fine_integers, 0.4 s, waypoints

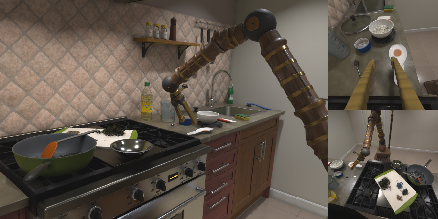R 880 -360 74, -2 -66 -75, -100 5 -2, 63. Camera 89 1079 453, 55 -81 -19, -82 -57 4
87977,-36027,7399,17518,-18441,6815,6303

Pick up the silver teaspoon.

81395,-33669,5621,15198,-18281,7127,6303
